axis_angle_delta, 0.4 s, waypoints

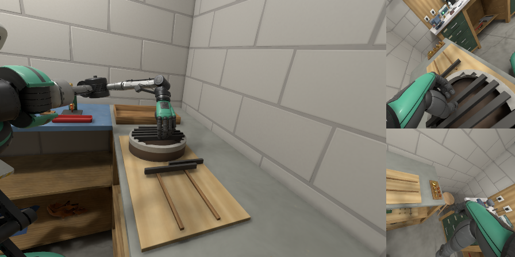R 422 -86 1193, 0 0 -100, 100 0 0, 96, tips 15 -12 123, 21 106 124, 4 106 125, -13 107 122, -28 104 102. L 445 447 943, 4 0 -100, -59 81 -2, 16, tips 15 -30 125, 21 -61 126, 4 -60 126, -13 -59 121, -28 -57 109. Camera 749 -211 1239, -23 91 -33, 94 30 15

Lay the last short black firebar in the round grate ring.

right position: 0.0 -0.1 0.0; rotation: 0.37 -0.17 -0.91 0.1
left position: 2.9 -3.3 1.9; rotation: 0.18 0.42 0.89 1.0; gripper: 2.1; thumb: 0.0 0.1 -0.1; index: 0.0 -0.3 0.0; middle: 0.0 -0.5 0.0; ring: 0.0 -0.6 0.0; little: -0.1 -0.9 0.0
